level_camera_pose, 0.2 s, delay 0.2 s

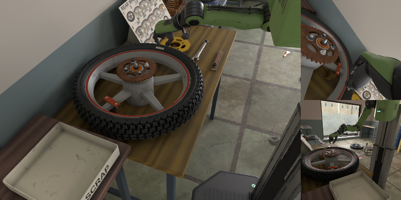R 21 570 934, -5 94 34, -93 -17 33, 12, tips 15 28 125, 15 66 125, 6 43 74, -10 40 66. Base. Camera 777, -4 70 71, 100 6 0
R505642483495594534407483533012t500500500i500500500m500500500r500500500 B500500500

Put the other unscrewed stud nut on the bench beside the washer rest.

R485640476500594534403491524012r500500499
